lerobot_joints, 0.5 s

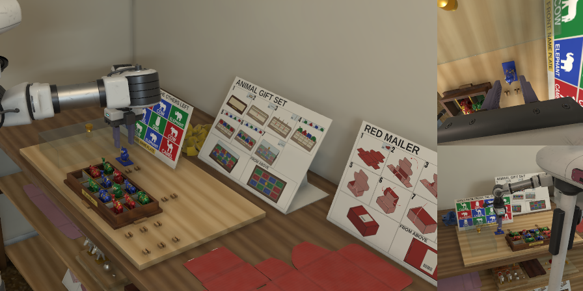R joints 41 96 -104 102 -87 75 -17, 737 77 89, 0 0 -100, 98 -22 0, 39. Torso joints 675. Base. Camera -390 -1162 913, 71 54 -44, 63 -78 5
{"j1.pos": 40.9, "j2.pos": 95.9, "j3.pos": -104.1, "j4.pos": 102.3, "j5.pos": -86.9, "j6.pos": 74.7, "j7.pos": -17.2, "grip.pos": 35, "t1.pos": 675.1, "forward.pos": 0.0, "left.pos": 0.0, "turn_left.pos": 0.0}

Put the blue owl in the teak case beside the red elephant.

{"j1.pos": 40.3, "j2.pos": 94.0, "j3.pos": -106.5, "j4.pos": 101.8, "j5.pos": -89.3, "j6.pos": 72.8, "j7.pos": -14.8, "grip.pos": 35, "t1.pos": 675.1, "forward.pos": 0.1, "left.pos": 0.1, "turn_left.pos": 0.0}
